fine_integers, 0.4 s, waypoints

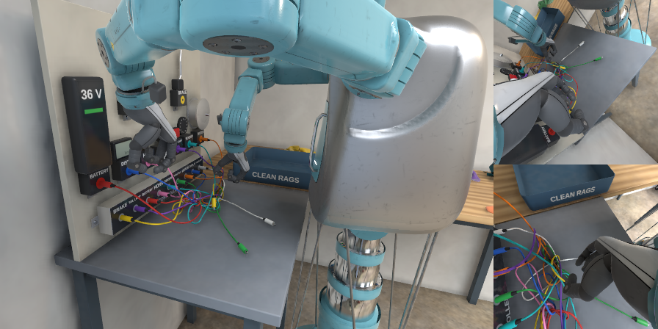R 424 -47 108, 62 1 -78, -62 -60 -50, 12, tips 18 28 106, 17 66 107, 7 43 74. L 438 313 241, 18 28 -94, 13 94 31, 13, tips 18 -28 106, 18 -66 108, 6 -44 74. Base. Camera 119 744 429, 27 -92 -30, -96 -29 4
42424,-4693,10849,-24290,12103,-8394,1170,1753,2789,10631,1738,6604,10744,658,4313,7401,43829,31303,24075,2418,29336,4517,1255,1758,-2753,10647,1758,-6641,10769,639,-4375,7437,0,0,0

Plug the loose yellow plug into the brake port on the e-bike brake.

41168,-3686,6652,-23828,5782,-9023,1180,1750,2805,10627,1728,6565,10749,658,4333,7367,43828,31298,24036,2419,29337,4521,1310,1760,-2790,10628,1767,-6663,10751,639,-4380,7453,-5,-2,-1
